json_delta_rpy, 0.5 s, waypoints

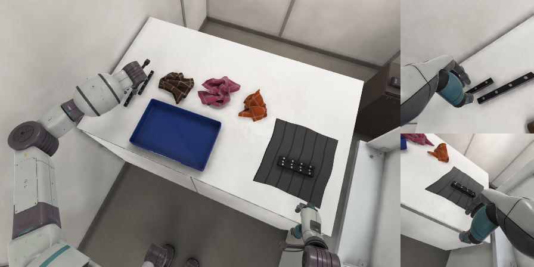R 552 -387 894, 0 1 -100, 100 0 0, 56, tips 21 20 154, 30 96 155, 6 97 154. L 784 565 848, -1 0 -100, 8 -100 0, 29, tips 21 -33 153, 30 -83 155, 6 -83 154. Base. Camera 404 -83 1847, 30 20 -93, 45 -89 -4

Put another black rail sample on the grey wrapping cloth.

{"right": {"position": {"x": 0.1, "y": 0.2, "z": -0.1}, "thumb": {"thumb_x": 0.1, "thumb_y": 0.1, "thumb_z": 0.0}, "index": {"index_x": -0.3, "index_y": -0.2, "index_z": 0.0}, "middle": {"middle_x": 0.0, "middle_y": -0.1, "middle_z": 0.0}}, "left": {"position": {"x": 0.8, "y": 0.6, "z": -25.3}, "rotation": {"roll": 0.0, "pitch": -0.1, "yaw": 0.0}, "thumb": {"thumb_x": 0.2, "thumb_y": 0.5, "thumb_z": 0.0}, "index": {"index_x": -1.0, "index_y": 0.1, "index_z": -0.1}, "middle": {"middle_x": 0.0, "middle_y": -0.1, "middle_z": 0.0}}, "base": {"forward": -0.1, "left": -0.2, "turn_left": 0.0}}
